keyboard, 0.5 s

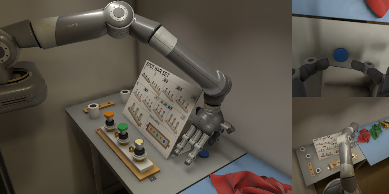R 220 623 807, -4 100 6, -81 0 -58, 47, tips 0 -37 158, 30 122 159, 0 34 160, -30 123 159. Camera 664, -1 45 90, 100 2 0

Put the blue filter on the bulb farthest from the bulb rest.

> f15
